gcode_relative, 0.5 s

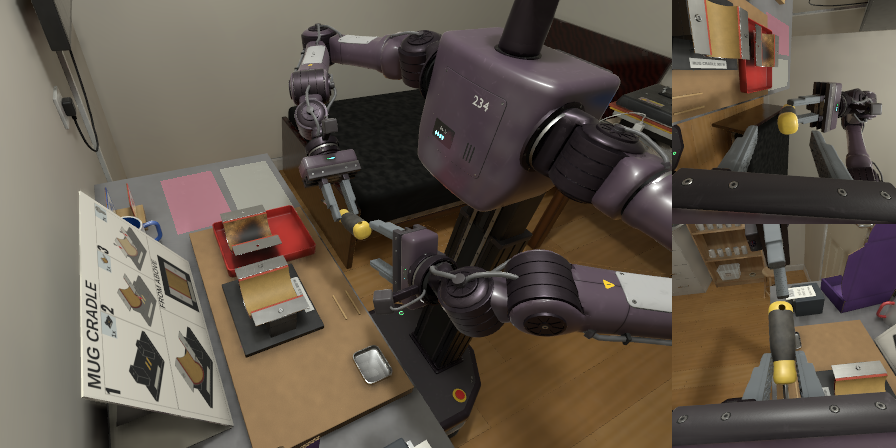R 367 -3 253, 3 86 -51, 100 -3 0, 25. L 373 126 285, 2 -92 -39, -6 -39 92, 60. Base. Camera 666 485 735, -37 -64 -67, -90 44 8

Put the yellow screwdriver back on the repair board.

T1 G91 G1 X0.3 Y9.0 Z-42.1 A-5.3 B-0.2 C0.3 S0.4
T2 G91 G1 X22.8 Y98.3 Z26.5 A17.0 B-28.9 C-2.4 S59.8
